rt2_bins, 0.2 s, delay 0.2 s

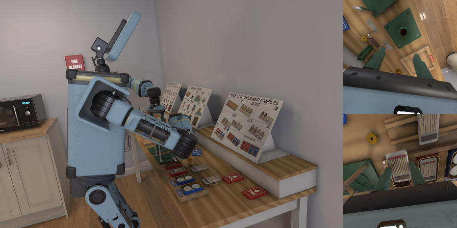R 365 -42 870, 1 0 -100, -1 -100 0, 45. L 344 294 988, 0 -1 -100, -70 71 0, 67. Base. Camera -11 -1135 1386, 30 93 -23, 94 -33 -10

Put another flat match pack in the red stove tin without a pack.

0 122 129 121 130 127 128 164 128 128 128 128 128 128 99 128 128 128
